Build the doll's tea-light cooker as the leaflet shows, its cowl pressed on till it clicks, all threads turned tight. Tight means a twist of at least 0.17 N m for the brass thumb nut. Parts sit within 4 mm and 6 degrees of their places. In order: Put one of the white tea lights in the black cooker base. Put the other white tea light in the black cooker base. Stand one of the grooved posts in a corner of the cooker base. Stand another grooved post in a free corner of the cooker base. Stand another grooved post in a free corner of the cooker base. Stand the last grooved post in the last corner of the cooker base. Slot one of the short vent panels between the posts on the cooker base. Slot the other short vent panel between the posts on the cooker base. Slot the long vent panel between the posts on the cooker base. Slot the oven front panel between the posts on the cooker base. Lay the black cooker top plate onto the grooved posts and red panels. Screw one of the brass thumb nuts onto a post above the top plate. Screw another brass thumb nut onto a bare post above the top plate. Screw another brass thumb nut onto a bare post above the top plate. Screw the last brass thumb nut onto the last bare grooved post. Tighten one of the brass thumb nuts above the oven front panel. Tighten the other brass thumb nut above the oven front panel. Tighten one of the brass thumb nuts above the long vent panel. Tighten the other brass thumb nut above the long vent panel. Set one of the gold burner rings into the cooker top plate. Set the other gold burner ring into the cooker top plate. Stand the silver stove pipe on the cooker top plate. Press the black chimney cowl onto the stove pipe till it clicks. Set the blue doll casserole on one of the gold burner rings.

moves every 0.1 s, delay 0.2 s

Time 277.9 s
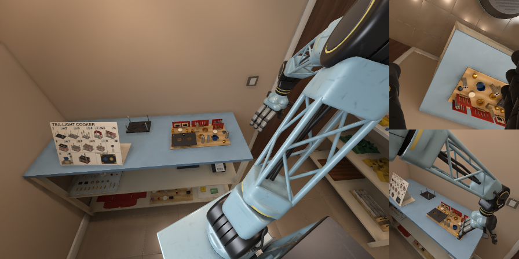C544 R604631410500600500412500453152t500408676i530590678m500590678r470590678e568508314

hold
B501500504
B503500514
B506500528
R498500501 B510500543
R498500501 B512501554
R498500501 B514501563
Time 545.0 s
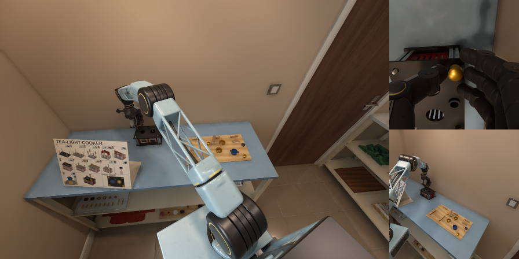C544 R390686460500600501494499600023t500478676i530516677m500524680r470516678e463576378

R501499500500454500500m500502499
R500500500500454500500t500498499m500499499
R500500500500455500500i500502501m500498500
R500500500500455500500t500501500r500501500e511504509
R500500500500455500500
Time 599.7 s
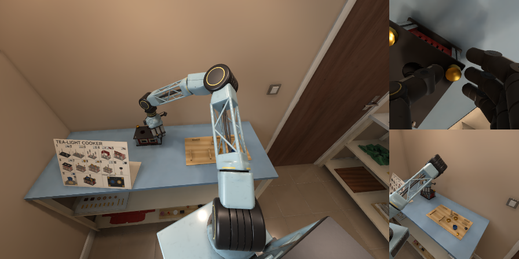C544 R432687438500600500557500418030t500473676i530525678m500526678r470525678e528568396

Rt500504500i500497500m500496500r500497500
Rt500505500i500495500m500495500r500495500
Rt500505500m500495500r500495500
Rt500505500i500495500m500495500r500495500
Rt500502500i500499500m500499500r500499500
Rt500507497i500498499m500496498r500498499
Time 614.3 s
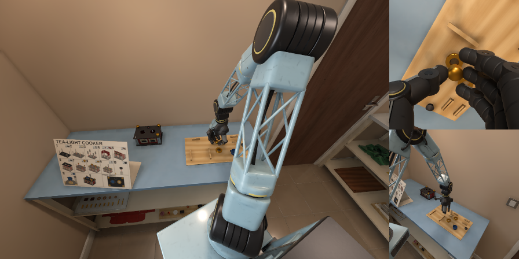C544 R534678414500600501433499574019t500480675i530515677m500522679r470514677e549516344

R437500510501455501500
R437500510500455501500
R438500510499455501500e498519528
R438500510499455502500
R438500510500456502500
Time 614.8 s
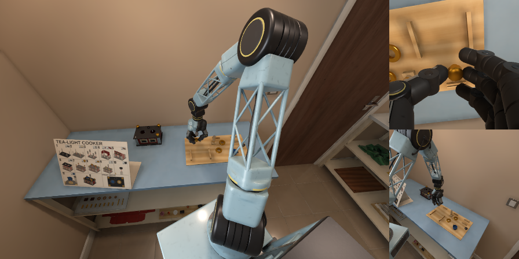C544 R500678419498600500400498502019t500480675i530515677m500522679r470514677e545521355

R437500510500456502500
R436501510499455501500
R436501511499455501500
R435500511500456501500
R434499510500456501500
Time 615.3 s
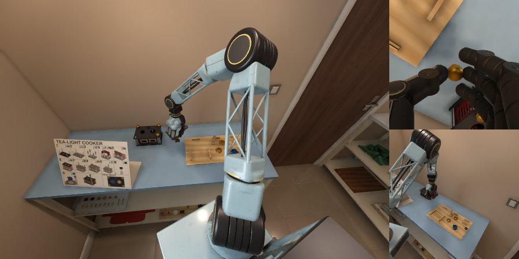C544 R467678424497600496430496428019t500480675i530515677m500522679r470514677e540535372

R433500509499457501500e470540531
R433501510499458501500e465542529
R434500511500460501500e459540524
R435499510500463500500e455537518
R439500508500467500500
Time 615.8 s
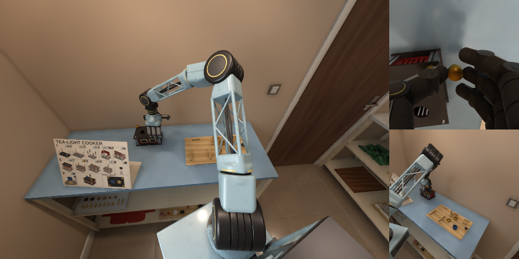C544 R437678429500600493494493400019t500480675i530515677m500522679r470514677e525555388

R445501508500471500500
R452501507501476501500
R459502506501481501500
R468507505501485501500
R477512504501489500500
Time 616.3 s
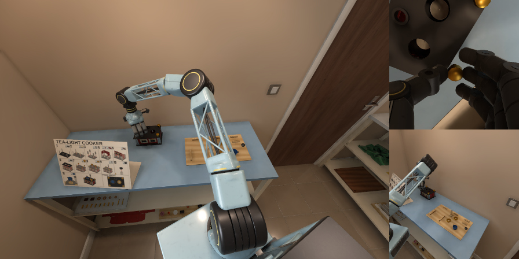C544 R403678434504600494556492417019t500480675i530515677m500522679r470514677e502573395

R488513502501493500500
R495510501
R499505501
R500503500500500501500
Rt500506499m500487495
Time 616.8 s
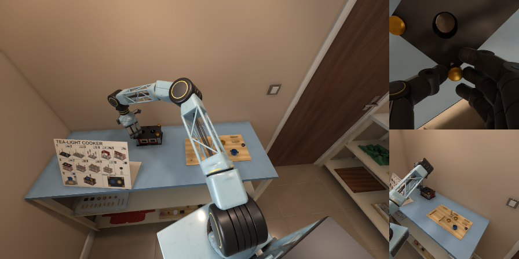C544 R393683436506600495570492429019t500480675i530515677m500522679r470514677e491581395

hold
hold
hold
R499501501
R499502501
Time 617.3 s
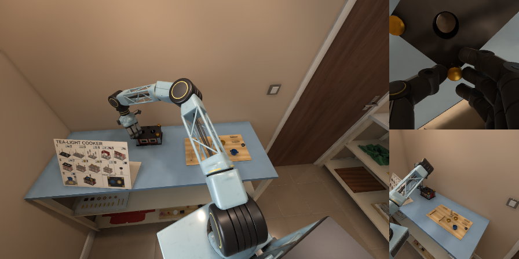C544 R392684436505600495570493429019t500479676i530515677m500521678r470514677e491582395

R499503500
R499502499
R499502498
R499503499
R500503500
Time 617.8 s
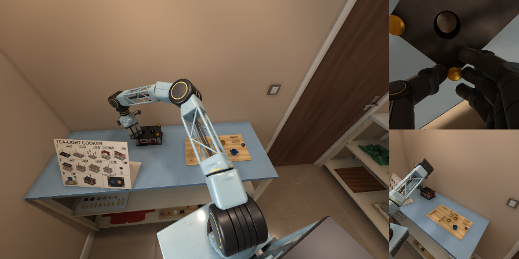C544 R392685436505600495570493429019t500479676i530515677m500521678r470514677e491583395

R501502500
R501501500
R500501500
R500499500
hold
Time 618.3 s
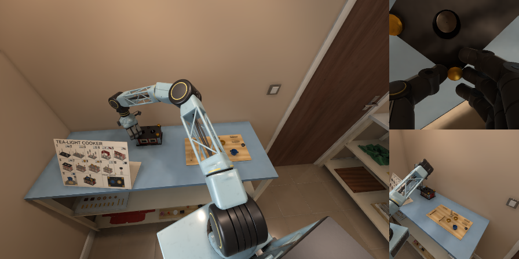C544 R392687435505600495570493429019t500479676i530515677m500521678r470514677e490583395

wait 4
R500499500499519499500e495493495
R501499501500538499500e492484490
R501499501500547500500
R502499500500548500500
R502500500500548500500t500507498i500499500r500499500
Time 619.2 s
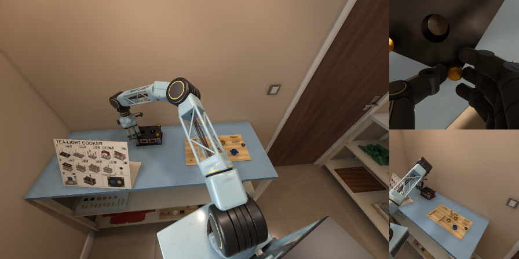C544 R392687436503600494542493409019t500479676i530515677m500521679r470514677e489580394

R502499500500547500500
R502499500500547500500
R502500499500547500500
R502499499500546500500m500489497
R502499498500545500500t500506498
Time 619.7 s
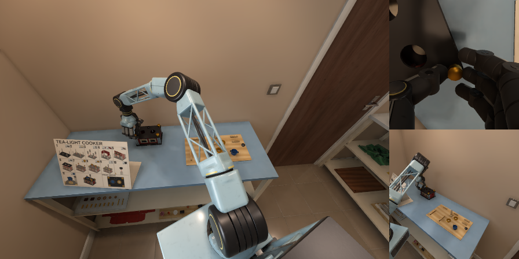C544 R392687436497600493459492409019t500479676i530514677m500521678r470513677e488572389

R502500498500545500500r500501500
R502500498500545500500t500505498i500501500
R501499498500545500500m500490497e492484486
R501500497500545500500
R501500497500546500500m500489496
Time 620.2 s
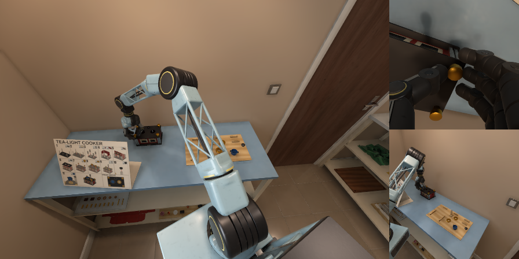C544 R393687436493600498405492468019t500479676i530514677m500522679r470514677e485563383

R500499497500546500500t500506498i500499500m500488496
R500499497500546500500t500507498r500499500
R500499497500546500500
R499499497500546499500m500489496
R499499498500547499500t500506498
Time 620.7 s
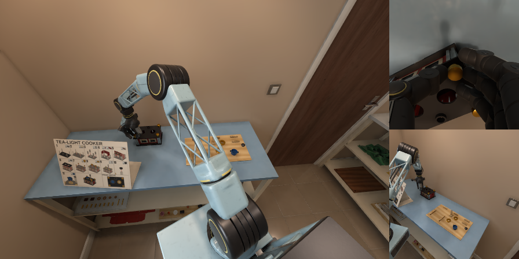C544 R393687435493600503409492541019t500479676i530514677m500522679r470514677e478556374

R498499498501547500500t500505498i500501500r500501500
R498499498501547500500t500504498m500490496e479498482
R498499498500547500500m500490497
R498499499500548500500m500489496
R498499499500549499500t500507498i500499500m500488496r500499500
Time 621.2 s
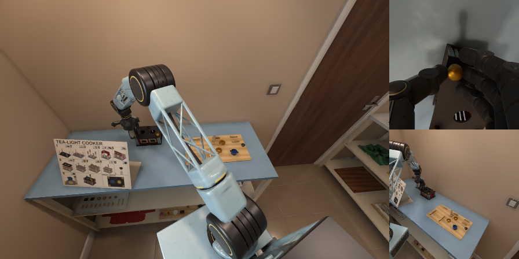C544 R393687435498600507479492597019t500479676i530515677m500522679r470514677e466553365

R497499499500549499500t500508498m500488496
R497499499500549500500
R497499500501549500500
R498499500500550500500t500506498m500489496
R498499500500550500500t500505498i500501500r500501500
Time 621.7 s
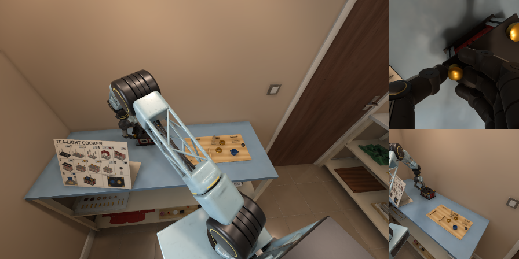C544 R392687435504600506562493578019t500480676i530514677m500522679r470513677e455556357

R498499501500549499500t500504499m500490497
R498499501500549499500t500503499i500502501r500502501
R499499501500549500500m500491497
R499499501500549500500e492508497
R499499501500549500500
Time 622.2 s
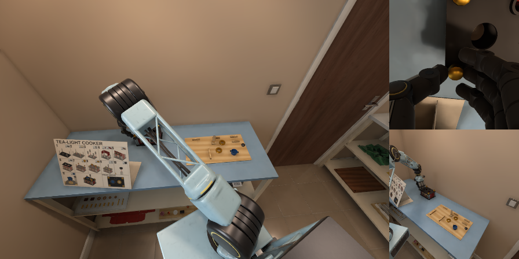C544 R392687435508600500600492500020t500480676i530515677m500523679r470515677e447562352

R500499501500550500500t500503499m500491497
R500499500500541500500
R500499500500522500500t500502499r500501500
hold
Rm500492498
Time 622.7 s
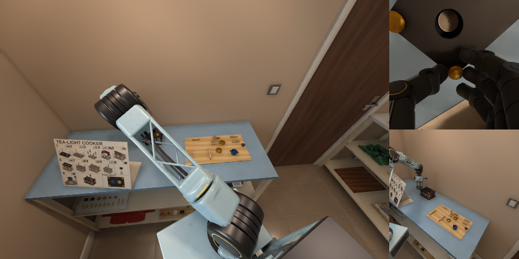C544 R392687436505600495569493428020t500479676i530516677m500522679r470515678e443566350

Rt500503499m500490497
Rt500502499m500494498
Rt500501500m500499500
R500500499501491501500t500499500m500501500
R501500499502474503500i500501500m500501500r500501500
R503500498503461506500t500498500i500502500r500502500
R503500499503455505500t500498500i500503500m500501500r500502500
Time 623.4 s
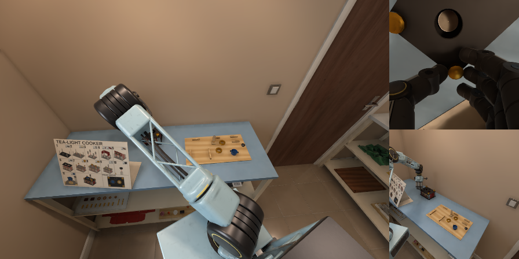C544 R392687435504600496574494433022t500478676i530516677m500524680r470516678e443565350

R502499500502453502500t500495500i500505500m500504499r500505500
R500500499500451500500t500494499i500507500r500507500
R500500500500451500500t500496499m500502499
R501500501500452500500i500504501m500499500
R501500500500452500500m500498500
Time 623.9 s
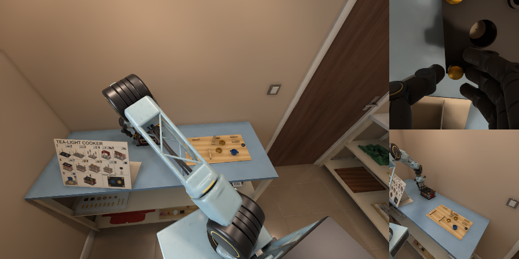C544 R393687435501600500599499510031t500473676i530522677m500527679r470522678e450559353

R500500499499452500500r500501500
R501500500499451500500
R501500500500450500500
R500500500500450501500e518499516
R500500500499450500500
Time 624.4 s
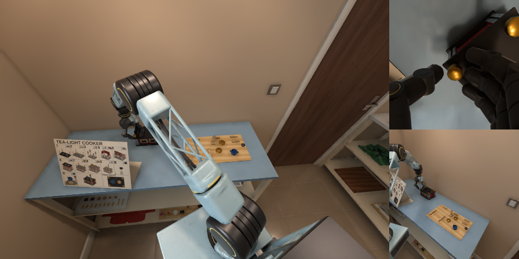C544 R392687435501600500563500578030t500472676i530525678m500525678r470525678e457557360

R501499501499450500500
R500500500500451500500
R500500499500451500500
R501500499500451500500
R501501501499452500500
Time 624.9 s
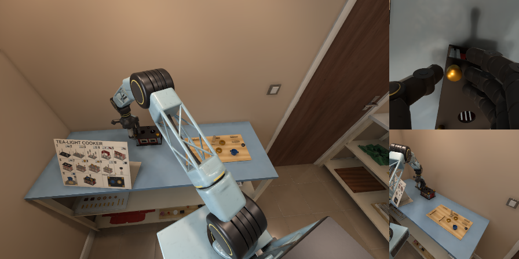C544 R392687435500600501469500595030t500472676i530525678m500525678r470525678e465558367

R500500500499452500500
R500500500499452500500
R500499500500452500500e516506515
R501500500500452500500
R501501500500452500500
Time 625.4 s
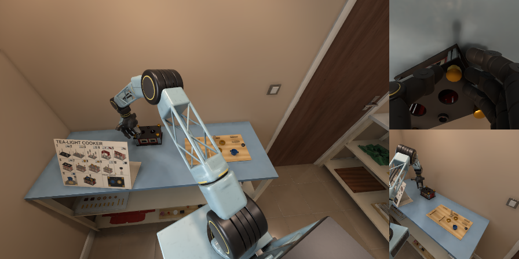C544 R392687435500600500407500537030t500472676i530525678m500525678r470525678e472559374

R500501500499452500500
R500500500499452500500
R500500500500452500500
R501500500500452500500
R500500499500453500500
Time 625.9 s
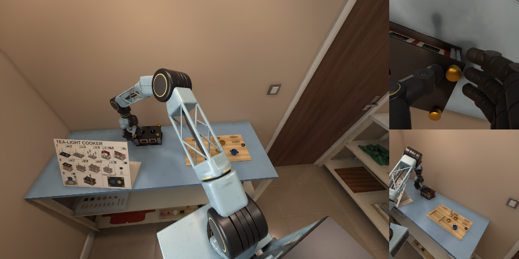C544 R393687435500600500412500453030t500472676i530525678m500525678r470525678e479563380

R500500500499454500500
R500500500499454500500
R500500500500453500500e513512513
R501500500500453500500
R501500500500454500500
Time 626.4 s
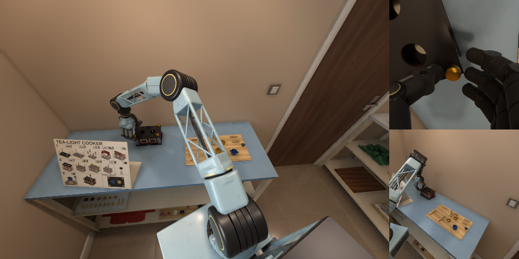C544 R392687435500600500469500405030t500472676i530525678m500525678r470525678e485568386

R500501500499454500500e514519514
R499501499499452500500e522533523
R501501501500456500500e525540526
R501500501500473500500
hold
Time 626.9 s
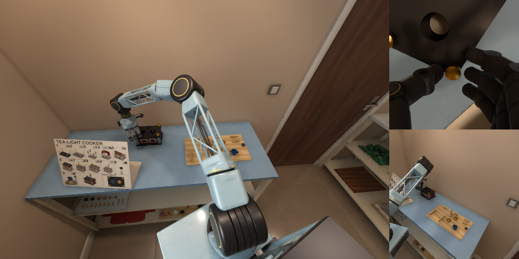C544 R393687435500600500558500419030t500472676i530525678m500525678r470525678e493577394

hold
hold
R501500501
Ri500499499m500499499
Rt500503500i500495499m500495499r500497500
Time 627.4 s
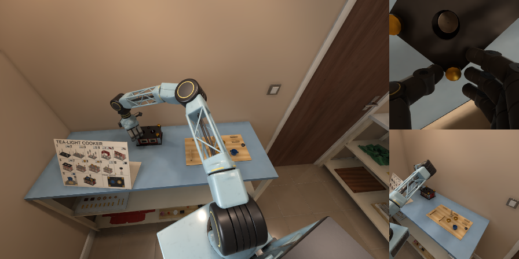C544 R392687435500600500570500428030t500472676i530525678m500525678r470525678e497584398

Rt500504500i500495500m500495500r500496500
Rt500504500m500496500r500496500
Rt500504500i500496500m500496500r500496500
Rt500499500m500496500r500496500
Rt500502499i500499499m500499499r500499500
R500500500500511500500t500508497i500497499m500496498r500498499e496490494
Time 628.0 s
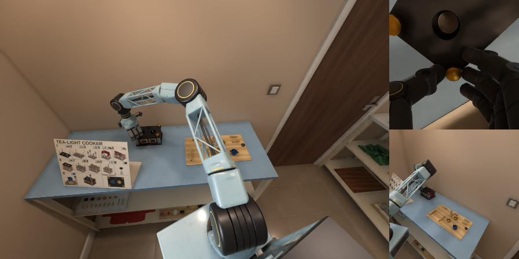C544 R393687435500600500570500428022t500475676i530520678m500521678r470521678e497584398

R500500500500529500500t500514495i500495498m500494497r500496498e486475485
R500499500501541500500i500495498m500493498
R500499499501545500500t500512496i500496499m500492498r500496499
R501499499500546501500
R500499499500546500500i500498500m500491497
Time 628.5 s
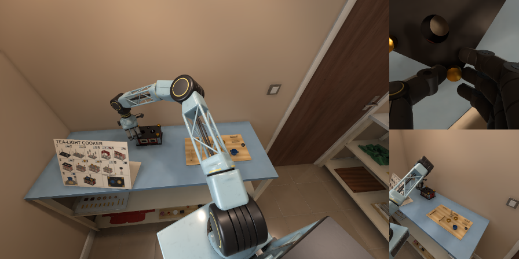C544 R393687435500600500542500409019t500478675i530514676m500520678r470516676e493576394

R500499498500546500500t500511496m500490497r500499500
R500499498500546500500t500512496
R500498498500547500500i500499500r500499500
R500499499501547500500m500489497
R500499498501547500500
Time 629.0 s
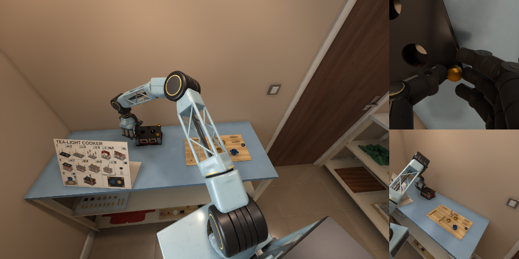C544 R393687435500600500462500408019t500479675i530511676m500521678r470513676e488570388

R500499498500548500500i500499500r500499500
R499499499500548500500t500512496m500488497
R499499499500548500500e489493490
R499499499500547500500
R500499499500547500500
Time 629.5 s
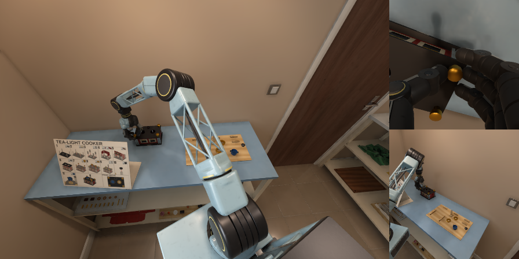C544 R393687435500600500405500469019t500479675i530510676m500521678r470512676e481564382

R499499499500548499500t500511496
R499499499500549499500t500510496i500501500r500501500
R499499499500549500500t500509497m500489497
R499499499501549500500
R499499500501549500500t500509497
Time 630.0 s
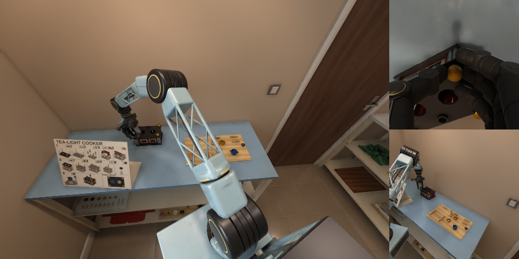C544 R393687435500600500414500552019t500479676i530510676m500521679r470512676e475561376

R499499500500549500500e487497489
R499499500500550500500
R500499500500550500500i500500501r500500501
R499499499500549500500
R500499500500549500500t500509497
